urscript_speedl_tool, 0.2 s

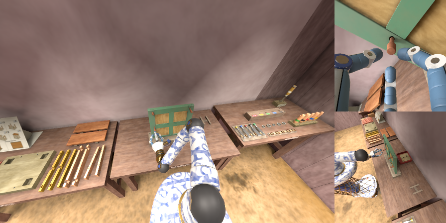R -94 729 518, -28 0 96, 0 100 0, 27, tips 0 -22 146, 18 10 146, -18 11 146. Base. Head -10 43. Camera 943, 0 68 73, 100 0 0

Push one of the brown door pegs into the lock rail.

speedl(in_tool([0.002, 0.005, -0.002, 0.00, 0.00, 0.00]), a=5)
rq_move(207)
set_thumb([0.000, 0.000, 0.000])
set_index([0.000, 0.000, 0.000])
set_middle([0.000, 0.000, 0.000])
set_base([0.000, 0.000, 0.00])
set_head([0.00, 0.00])
